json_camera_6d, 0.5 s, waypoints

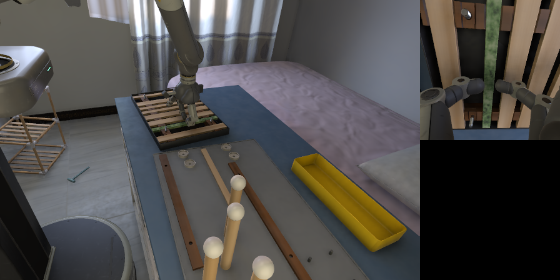R -99 -82 1053, -9 79 61, -46 -57 68, 17, tips 0 -21 157, 30 124 157, 0 19 160, -30 124 157. Base. Camera 1366, 7 -82 -57
{"arm": {"position": [-0.099, -0.082, 1.053], "rotation": [-0.882, 0.220, -0.417, -0.462, -0.574, 0.676], "gripper": 0.017, "thumb": [0.000, -0.021, 0.157], "index": [0.030, 0.124, 0.157], "middle": [0.000, 0.019, 0.160], "ring": [-0.030, 0.124, 0.157]}, "base": [0.000, 0.000, 0.000]}

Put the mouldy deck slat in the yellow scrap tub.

{"arm": {"position": [-0.099, -0.072, 1.060], "rotation": [-0.887, 0.215, -0.409, -0.454, -0.577, 0.679], "gripper": 0.017, "thumb": [0.000, -0.022, 0.157], "index": [0.030, 0.125, 0.157], "middle": [0.000, 0.019, 0.160], "ring": [-0.030, 0.125, 0.157]}, "base": [0.000, 0.000, 0.000]}
